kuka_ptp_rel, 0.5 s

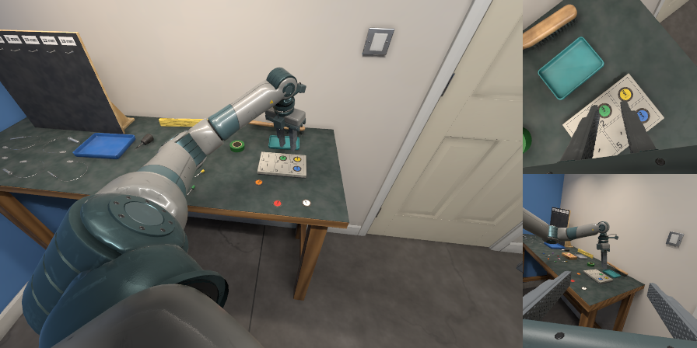R joints 33 27 -11 108 -74 71 -49, 591 -88 256, 11 99 -7, 99 -10 10, 128. L joints 44 54 -22 91 -124 101 25, 651 536 84, 25 5 -97, 20 -98 0, 36. Torso joints 682. Camera 111 64 593, 48 56 -68, 75 -66 0

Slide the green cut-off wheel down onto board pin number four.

R: PTP_REL {A1 0.04, A2 -0.04, A3 -0.04, A4 -0.11, A5 0.00, A6 0.03, A7 -0.05}
L: PTP_REL {A1 -0.25, A2 0.03, A3 -0.03, A4 0.09, A5 -0.03, A6 -0.20, A7 0.10}
